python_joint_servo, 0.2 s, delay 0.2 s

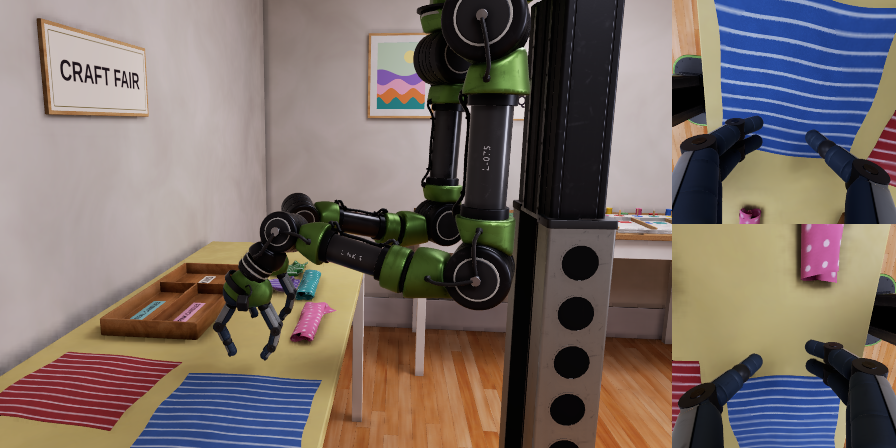R joints -23 -5 108 -16 -65 -156, 472 -86 907, 0 0 -100, -100 -1 0, 47, tips 0 -32 146, 12 31 146, -12 31 146. L joints -18 -7 110 -13 -64 -161, 471 121 908, 0 0 -100, 100 0 0, 46, tips 0 32 145, 12 -31 146, -12 -31 147. Torso joints 728. Base. Camera 249 1087 1326, 6 -98 -18, -100 -6 1
right.servo_j([-0.395, -0.092, 1.882, -0.273, -1.138, -2.722])
right.gripper.move(0.047)
right.move_thumb(0.000, -0.032, 0.146)
right.move_index(0.012, 0.031, 0.146)
right.move_middle(-0.012, 0.031, 0.146)
left.servo_j([-0.306, -0.123, 1.915, -0.220, -1.123, -2.804])
left.gripper.move(0.046)
left.move_thumb(0.000, 0.032, 0.145)
left.move_index(0.012, -0.031, 0.146)
left.move_middle(-0.012, -0.031, 0.147)
torso.move(0.728)
base.move(0.000, 0.000, 0.000)

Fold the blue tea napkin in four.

right.servo_j([-0.394, -0.092, 1.882, -0.272, -1.137, -2.723])
right.move_thumb(0.000, -0.033, 0.145)
right.move_index(0.012, 0.032, 0.146)
right.move_middle(-0.012, 0.031, 0.147)
left.servo_j([-0.307, -0.123, 1.914, -0.222, -1.123, -2.803])
left.gripper.move(0.047)
left.move_thumb(0.000, 0.033, 0.145)
left.move_index(0.012, -0.032, 0.146)
left.move_middle(-0.012, -0.031, 0.146)
base.move(0.002, 0.077, 0.001)
